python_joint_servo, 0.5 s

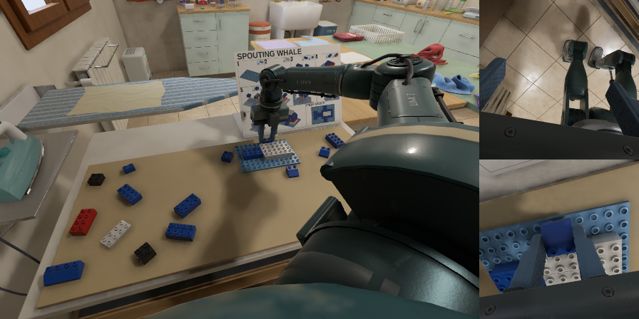R joints 90 75 -105 76 -87 76 -148, 440 -543 868, 0 0 -100, -52 -85 0, 30. L joints -6 121 33 126 -51 91 -133, 301 282 1125, 0 0 -100, 0 -100 0, 110. Torso joints 378. Base. Head -45 43. Camera 88 -59 1312, 52 -52 -68, -71 -71 0
right.servo_j([1.573, 1.313, -1.828, 1.325, -1.511, 1.321, -2.589])
right.gripper.move(0.030)
left.servo_j([-0.108, 2.103, 0.581, 2.198, -0.887, 1.583, -2.322])
left.gripper.move(0.110)
torso.move(0.378)
base.move(0.000, 0.000, 0.000)
head.move(-0.787, 0.743)

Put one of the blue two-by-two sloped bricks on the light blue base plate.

right.servo_j([1.529, 1.297, -1.837, 1.299, -1.500, 1.271, -2.600])
right.gripper.move(0.019)
left.servo_j([-0.116, 2.114, 0.586, 2.193, -0.884, 1.577, -2.322])
